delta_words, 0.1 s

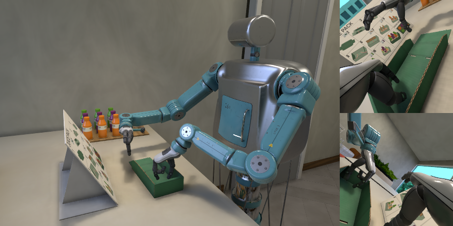R -170 446 960, 10 72 -68, 10 -69 -72, 96, tips 16 -36 107, 21 130 107, 4 130 108. L -17 519 878, 1 100 2, 100 -1 8, 17, tips 15 -24 124, 16 -69 126, 7 -43 74. Base. Camera 1408, 1 27 96, 100 -2 0

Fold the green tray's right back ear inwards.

R left 4 tipnear 2t500500500i500500500m500500501 L left 1 down 4 away 3 ccw 2 close 1t500500500i500500500m500500499 B500500500
